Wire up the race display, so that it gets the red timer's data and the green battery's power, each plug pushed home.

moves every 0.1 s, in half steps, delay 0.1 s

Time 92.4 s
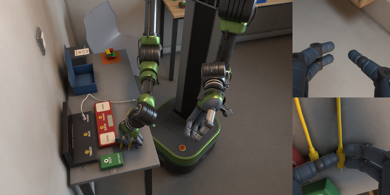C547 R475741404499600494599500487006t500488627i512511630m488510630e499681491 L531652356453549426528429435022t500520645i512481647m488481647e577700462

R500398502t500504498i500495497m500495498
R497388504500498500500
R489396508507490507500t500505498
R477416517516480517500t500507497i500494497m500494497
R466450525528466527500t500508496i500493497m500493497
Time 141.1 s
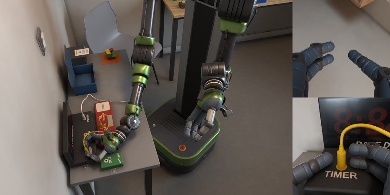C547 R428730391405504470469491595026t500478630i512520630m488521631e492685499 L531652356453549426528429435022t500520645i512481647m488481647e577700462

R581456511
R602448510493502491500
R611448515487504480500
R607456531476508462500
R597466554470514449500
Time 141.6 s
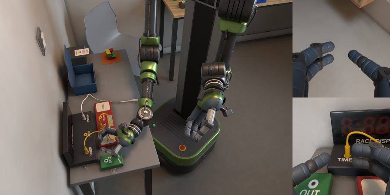C547 R446721393405509470470498595030t500476630i512523631m488523631e499691508 L531652356453549426528429435022t500520645i512481647m488481647e577700462

R575476579467520440500
R558482598471524439500
R542484610475526439500
R537486615479526438500
R532486618482524436500
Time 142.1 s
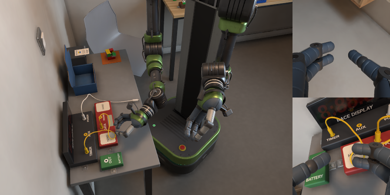C547 R461717411413543478490527596031t500476630i512523631m488523631e504697524 L531652356453549426528429435022t500520645i512481647m488481647e577700462

R532486620486522435500
R529488624490522434500
R527488628494522432500
R524492629499522431500
R524494631501522429500
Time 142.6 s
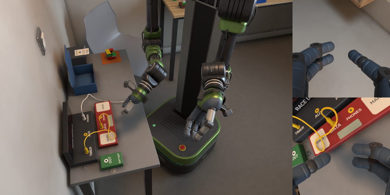C547 R468716436440578485520533592031t500476630i512523631m488523631e503700543 L531652356453549426528429435022t500520645i512481647m488481647e577700462

R528498632504524426500
R530500632504526424500
R531508628507528426500
R530520620509526433500
R521550588510516451500
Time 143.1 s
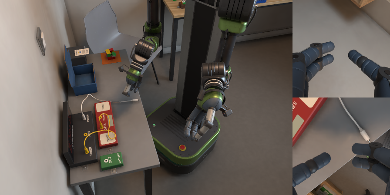C547 R476716464487599493548513587031t500476630i512523631m488523631e504700559 L531652356453549426528429435022t500520645i512481647m488481647e577700462

R512576552507506471500
R505580523504498486500
R503564509
R499536504
R500516502
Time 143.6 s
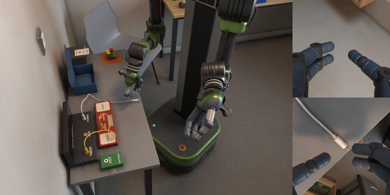C547 R478730473505600497552500585031t500476630i512523631m488523631e509698569 L531652356453549426528429435022t500520645i512481647m488481647e577700462

hold
hold
hold
R500510500500498500500t500499500i500501500m500501500
R498522500500494500500
R496536497498492500500
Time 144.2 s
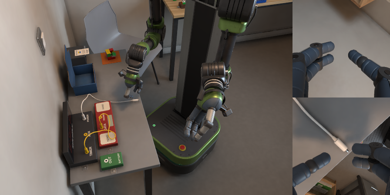C547 R478733473505600497551500586032t500475630i512524631m488524631e510698569 L531652356453549426528429435022t500520645i512481647m488481647e577700462

R494544497498490500500m500501500
R496544499
R498540500
R502532500
R502526500
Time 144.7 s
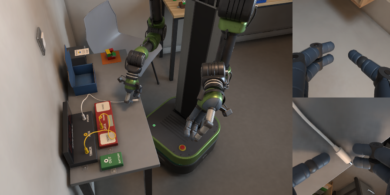C547 R477741472505600497547500588033t500475630i512524631m488525631e510698570 L531652356453549426528429435022t500520645i512481647m488481647e577700462

R502516502
Rt500499500
Rt500498501
hold
Ri500501501
Rt500502502i500497501m500496500
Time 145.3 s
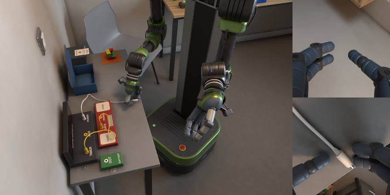C547 R477742472505600496547501588032t500475628i512524630m488525631e511697571 L531652356453549426528429435022t500520645i512481647m488481647e577700462

Rt500503501i500496501m500495500
Rt500504501m500495500
Rt500504501i500496501m500495500
Rt500504501i500496501m500495500
Rt500504501i500496501m500495500
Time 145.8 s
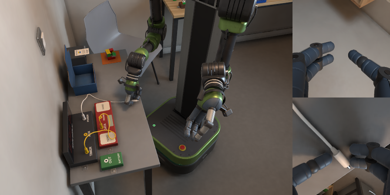C547 R477742472505600496547501588023t500479629i512520630m488519631e511697571 L531652356453549426528429435022t500520645i512481647m488481647e577700462

Rt500504501i500495501m500495500
Rt500504501i500495500m500495500
Rt500504501i500495500m500495500
Rt500504501i500495500m500495500
Rt500498501i500496501m500500499
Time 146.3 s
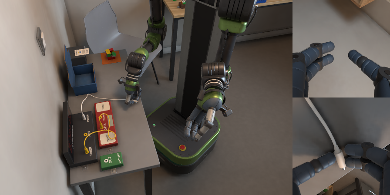C547 R477742472505600496547501588012t500484629i512513630m488512631e511697571 L531652356453549426528429435022t500520645i512481647m488481647e577700462

Ri500496500
Ri500495500
hold
Ri500501500
Rt500503499i500499499m500497499
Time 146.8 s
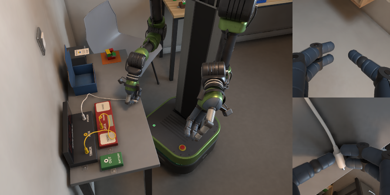C547 R477742472505600496547501588010t500483628i512507630m488513630e511697571 L531652356453549426528429436022t500520645i512481647m488481647e577700462

Rt500507497i500497498m500494498
Rt500509495i500494496m500492496
Rt500508496i500494497
Rm500494497
Ri500494498
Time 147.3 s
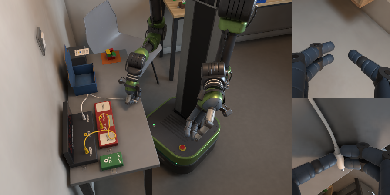C547 R477743472505600497547501588006t500485626i512507628m488510629e511697571 L531652356453549426528429435022t500520645i512481647m488481647e577700462

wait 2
R502494502
R502478502
R502450502500504500500
R502420502500508500500
R500394500500512500500
R499384494499514504500
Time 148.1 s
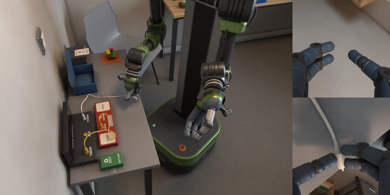C547 R477734472505600497550500587006t500486626i512507629m488510629e510698570 L531652356453549426528429435022t500520645i512481647m488481647e577700462

R491398466501518518500
R484424433500520536500t500507498i500493496m500494497
R474458395501520557500
R469482372501514571500
R467498361504506580500t500507497i500492496m500494497
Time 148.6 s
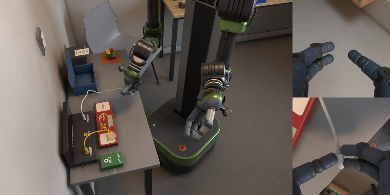C547 R473717460483598498559512580005t500486627i512508630m488509629e504700556 L531652356454549426528429435022t500520645i512481647m488481647e577700462

R467502361505498582500
R467506363508488580500
R466506367510480578500t500507496i500491495
R466508371512470577500
R465510375517464573500
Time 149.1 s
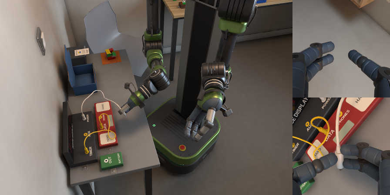C547 R465717431432573500540538583005t500486627i512507630m488509629e504699532 L531652356453549426528429435022t500520645i512481647m488481647e577700462

R464512379519460570500
R464512381522456566500
R463512385525452563500
R463510389529450559500
R462510393534448556500
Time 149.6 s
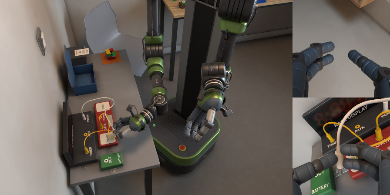C547 R457718404407532483495533594005t500486627i512507630m488509629e505695517 L531652356453549426528429435022t500520645i512481647m488481647e577700462

R461512397536446552500
R463516403537448546500
R467522416534452540500t500507497i500490494m500495498
R474532443524466526500
R484540473
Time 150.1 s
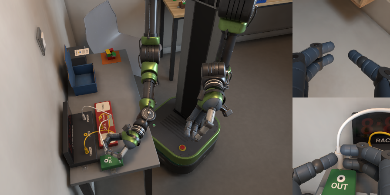C547 R451720382411507455455501589004t500486627i512507630m488509629e500690506 L531652356453549426528429435022t500520645i512481647m488481647e577700462

R493534495506492503500
R498516502502498500500t500504499i500492495m500497499
hold
hold
Rm500498499
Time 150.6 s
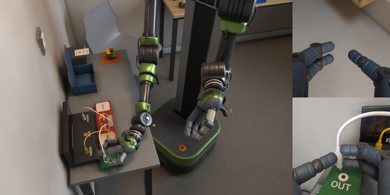C547 R449725380413506450450495586005t500486628i512507631m488508630e498688502 L531652356453549426528429435022t500520645i512481647m488481647e577700462

R500498502
hold
hold
hold
R499508508501500496500
R500518512503500492500
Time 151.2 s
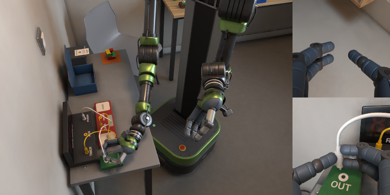C547 R449725380413506450450495586005t500486628i512507631m488508630e498688502 L531652356453549426528429435022t500520645i512481647m488481647e577700462

R500522514503500492500
R501516508
R499512504
R500508502
hold
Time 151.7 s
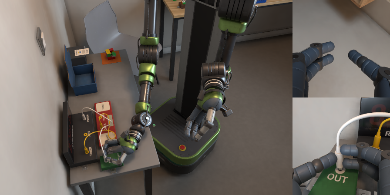C547 R449729381414510450450496586005t500486628i512507631m488508630e498688503 L531652356453549426528429435022t500520645i512481647m488481647e577700462

hold
Rt500506497i500491493
Rt500507496i500490493m500497499
Rt500508495i500490492m500496498
Rt500508496
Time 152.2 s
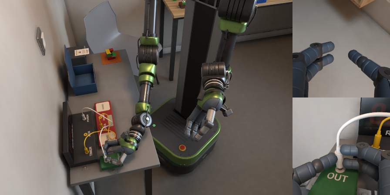C547 R449729381414510450450496586004t500486628i512507630m488508630e498688503 L531652356453549426528429435022t500520645i512481647m488481647e577700462

R499502504t500509495i500488491m500495497
R499506504t500511494i500486490m500492496
R499512504500500498500t500512493
R499516504i500485489
R499520504t500511494m500491496
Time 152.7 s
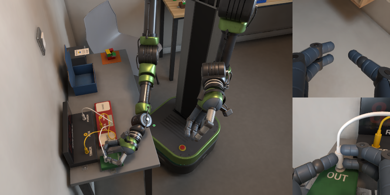C547 R449730381414510450450496586003t500487626i512507630m488508630e498688502 L531652356453549426528429435022t500520645i512481647m488481647e577700462

R499524506503500496500
R499524506
R499526506
R499530506
Rt500512493i500488493m500490493
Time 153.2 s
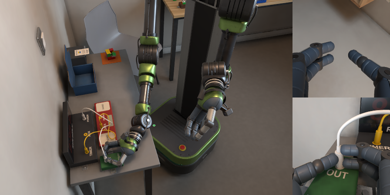C547 R449731381414511450450497586003t500488626i512507630m488508630e497687501 L532651356453549426528429436022t500520645i512481647m488481647e577700462

R499526508
R499514506502500498500
R499502504502500500500
R499498504
R499496504500500502500
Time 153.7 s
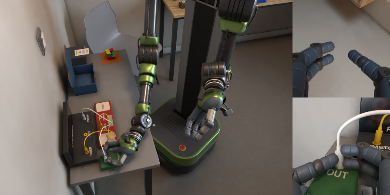C547 R449731381414511450450496586003t500488626i512507630m488508630e497687501 L531652356453549426528429435022t500520645i512481647m488481647e577700462

hold
hold
hold
hold
Rt500506497i500493497m500495497
Rt500501500i500499500m500499500
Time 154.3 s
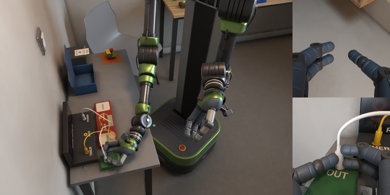C547 R449731381414510450450496586003t500488626i512507630m488508630e498688502 L531652356453549426528429435022t500520645i512481647m488481647e577700462

Rt500499500i500501500m500501500
Rt500498500i500503500m500503500
Rt500497499i500504499m500504499
Rt500493501i500511500m500510500
Rt500491502i500511500
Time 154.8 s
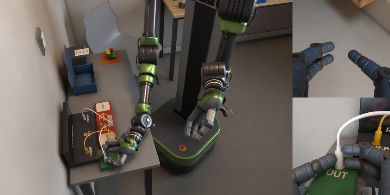C547 R449731381414510450450496586010t500484626i512511631m488511630e498688502 L531652356453549426528429435022t500520645i512481647m488481647e577700462

Ri500507500m500506501
Rt500499502
Rt500503501
Rt500503501
hold
hold
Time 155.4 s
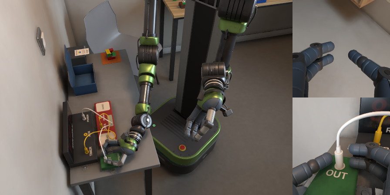C547 R449731381414510450450496586022t500480630i512519631m488519631e498688502 L531652356453549426528429435022t500520645i512481647m488481647e577700462

hold
R511496508t500492500i500508500m500509500
R524492516t500491500i500509500
R547484526
R565476535
R581462539497500491500
R589456542493502483500
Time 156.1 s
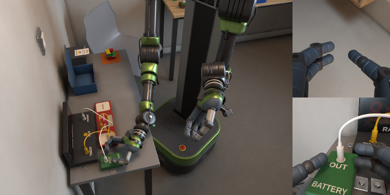C547 R455729384414510450450496586039t500471630i512528631m488527631e500691507 L531652356453549426528429435022t500520645i512481647m488481647e577700462

R591460541487504466500
R587470538485506455500
R570480529486504459500
R551486522489504470500
R526492512
